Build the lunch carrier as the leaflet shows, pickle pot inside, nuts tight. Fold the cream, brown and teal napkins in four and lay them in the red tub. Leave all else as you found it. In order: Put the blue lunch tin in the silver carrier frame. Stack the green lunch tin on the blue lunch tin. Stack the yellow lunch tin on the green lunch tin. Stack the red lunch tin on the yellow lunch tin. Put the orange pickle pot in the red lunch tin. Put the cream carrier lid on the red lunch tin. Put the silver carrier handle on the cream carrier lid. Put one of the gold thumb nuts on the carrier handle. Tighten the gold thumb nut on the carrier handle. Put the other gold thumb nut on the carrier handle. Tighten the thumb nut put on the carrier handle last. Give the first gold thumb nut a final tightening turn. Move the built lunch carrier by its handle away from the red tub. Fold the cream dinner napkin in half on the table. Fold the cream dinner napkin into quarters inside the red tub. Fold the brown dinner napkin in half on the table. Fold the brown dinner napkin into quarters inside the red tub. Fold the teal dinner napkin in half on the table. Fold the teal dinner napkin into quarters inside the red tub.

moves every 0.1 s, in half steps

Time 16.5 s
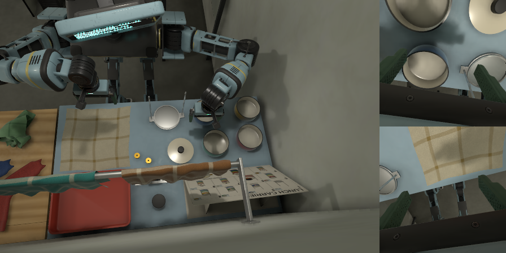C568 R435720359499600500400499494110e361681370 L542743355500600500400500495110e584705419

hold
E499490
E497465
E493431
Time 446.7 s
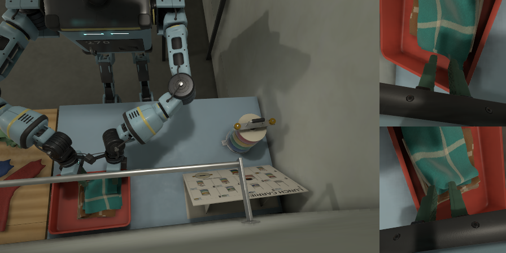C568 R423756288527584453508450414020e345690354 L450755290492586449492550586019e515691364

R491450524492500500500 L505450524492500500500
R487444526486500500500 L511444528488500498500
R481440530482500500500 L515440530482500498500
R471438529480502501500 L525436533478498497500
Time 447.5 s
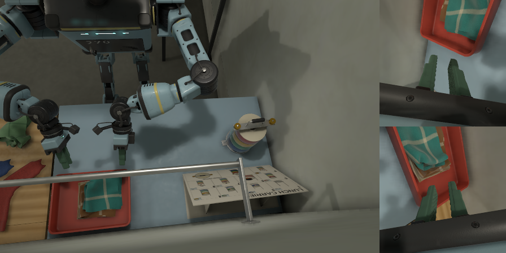C568 R410731300521568430506428431020e327682364 L461730304498569427494572569019e535678369

R470472515486506506500 L529470521486496496500
R484486508492504504500 L516486510
hold
L500500498500500500500
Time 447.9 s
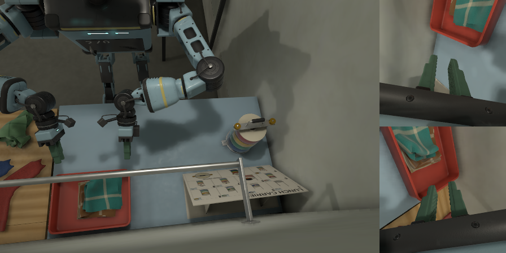C568 R406727302517564425506423436020e323681366 L465726307500564423494577564019e538676371

R500500498
R502500498500500500480
R508506486504502502500
R515516470510502504500
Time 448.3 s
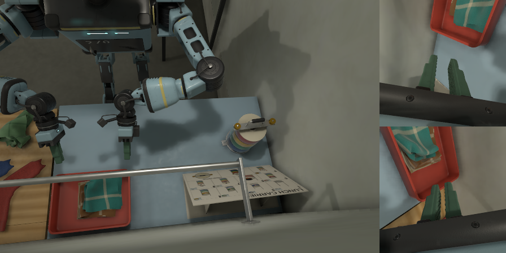C568 R407728301517565426506424435002e325681365 L465726307500564423494577564019e538676371

R525524455514504504500e547494465
R532528443518506506500e561492458
R536532435520506509500e573496456
R536534435520506507500e579500458
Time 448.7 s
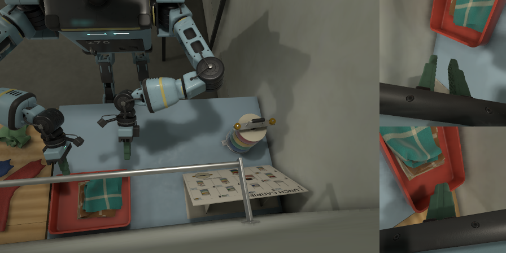C568 R413734289510574434507433426000e338680357 L465726307500564423494577564019e538676370

R532536441520504507500
R527544447520502507500
R523546451516502502500
R519552457514502500500
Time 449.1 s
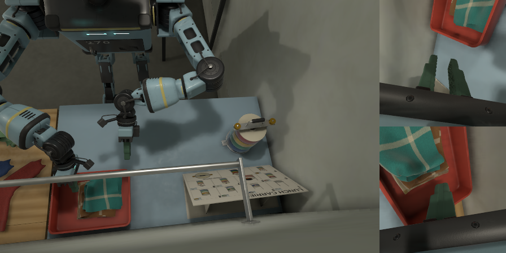C568 R419743277505583445508445417000e354683350 L465726307500564423494577564019e538676370

R517556460514500500500
R515556464512500500500
R511552472510500500500
R507548480508500500500
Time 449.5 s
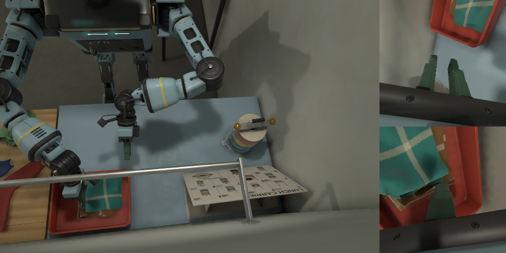C568 R422755269505589454508453412000e367690348 L465726307500564423494577564019e538676370

R504544488506500500500
R502542494
R500540498502500502500
R498538498
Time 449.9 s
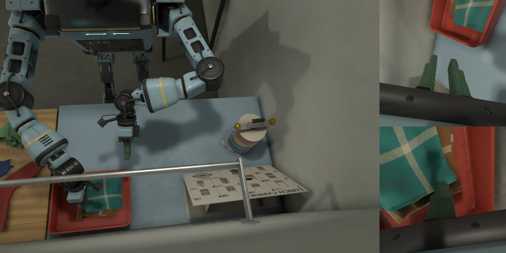C568 R423765268504590457508457410000e373696349 L465726307500564423494577564019e538676370

R500530498502500500500
R500522500
R500512500
hold
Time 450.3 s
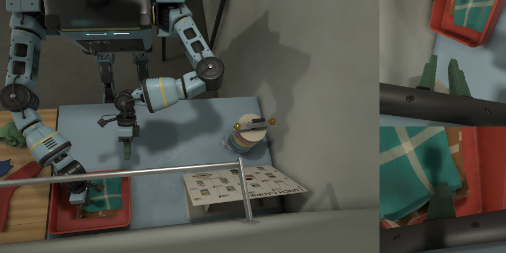C568 R423770267504591458508458410000e375699349 L465726307500564423494577564019e538676370

hold
hold
R500504500e504496500
R500506500e504496500
R500490504502500500500
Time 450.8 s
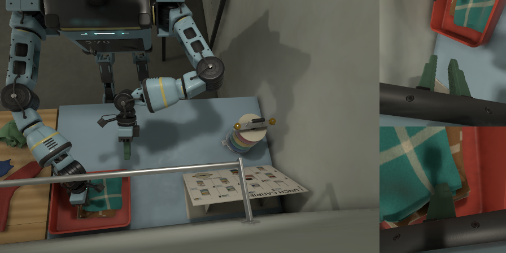C568 R423770267504590458508457410000e376698349 L465726307500564423494577564019e538676371

R500472510506500500500
R500452516510500500500
R499446524514500500500
R497450538520500503500
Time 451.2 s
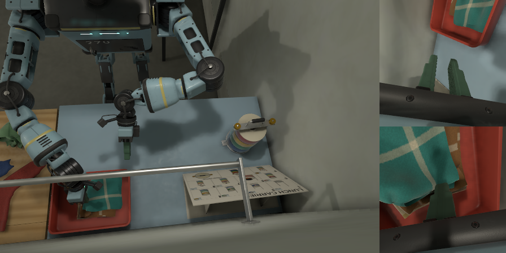C568 R423762271504593464508464407000e372693348 L465726307500564423494577564019e538676370

R499464552526500503500
R497482554524500501500
R497502550522498501500e488492500
R497520542518500502500
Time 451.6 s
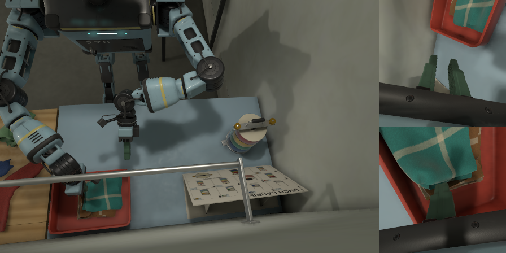C568 R422757282502598480509480402000e369690348 L465726307500564423494577564019e538676370

R497528532514500502500
R497536524
R498536516504500500500
R498536510
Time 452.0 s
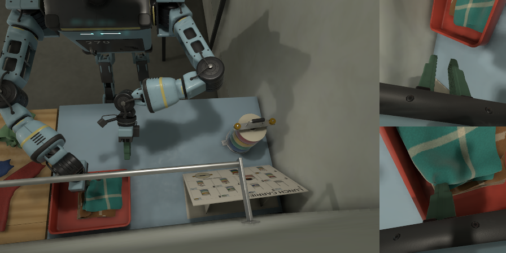C568 R422763287501599487509487401000e368693348 L465726307500564423494577564019e538676370

R500532506
R500528504
R500520502
R500510500
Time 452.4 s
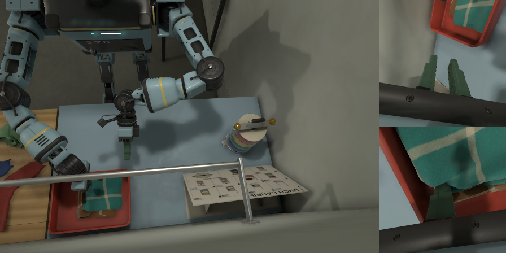C568 R421770288501599487509487401000e369696349 L465726307500564423494577564019e538676370

hold
hold
hold
R500504500
hold
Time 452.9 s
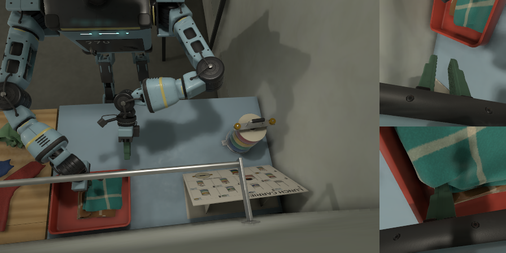C568 R421771288501599487509487401000e369697349 L465726307500564423494577564019e538676370

R500494500
R500478500
R500462500
R500452500
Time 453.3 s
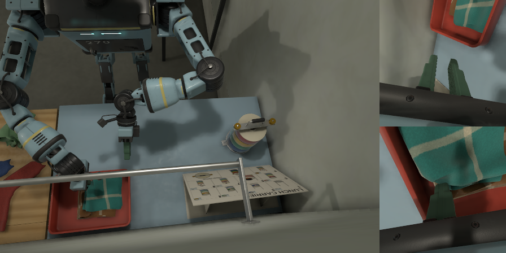C568 R421765288501599487509487401000e368695349 L465726307500564423494577564019e538676370

R498444504498500500500e482464498
R496440508496500500500
R492432512490500500500
R490430518486500498540 L502500502500500500540
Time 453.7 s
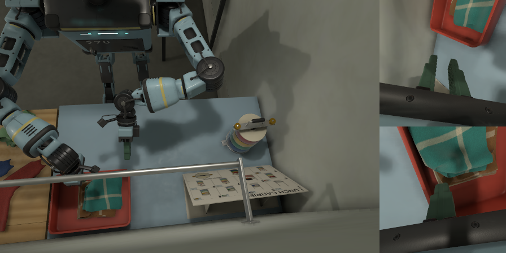C568 R420751290502598482509482402000e362687349 L465726307500564423494577564019e538676370

R483430526482500496540 L508494508504500500500
R477430531478498495540e427460520 L514490514508500500500
R473430537474498493540e421460528 L517484520510500500500
R469434543472498493530 L521482525512500500500
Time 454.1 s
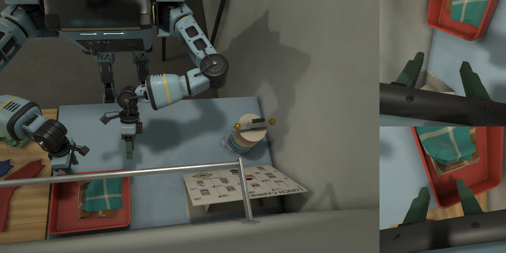C568 R415736298506593464509464407052e346679353 L468724311500568427494573568059e541674372

R467438547472498493500 L523480525512500502500
R469442551474498493500 L523484525512500502500
R468446557478498493500 L523482525514500500500
R468452559480498495500 L523482525514500500500
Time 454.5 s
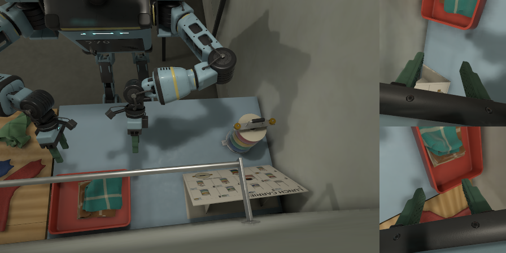C568 R409725308511585449508448415060e330675362 L473720316499574433493567574059e547671376

R475464549486498496500 L519484523510500500500
R483476536492498498500 L516488516508500500500
R492488518496498500500 L508494508
L504498502502500500500
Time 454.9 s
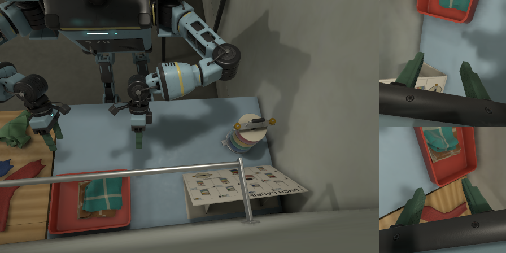C568 R404718316514581442507441420060e322674368 L476718319499578438493562578059e550669379

R500500498500500500500
hold
hold
hold
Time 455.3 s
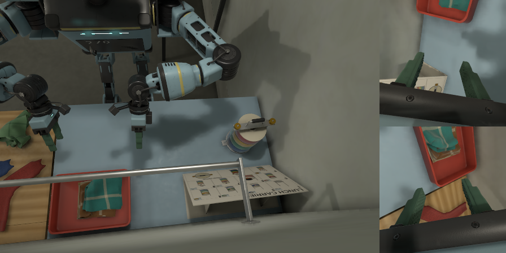C568 R404718316514580442507441420060e322674368 L476718319499578438493562578059e550669379

hold
hold
hold
hold
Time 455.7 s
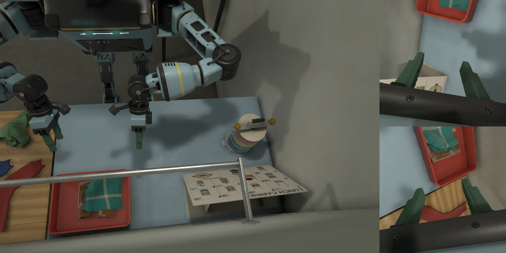C568 R404718316514581442507441420060e322674368 L476718319499578438493562578059e550669379

done
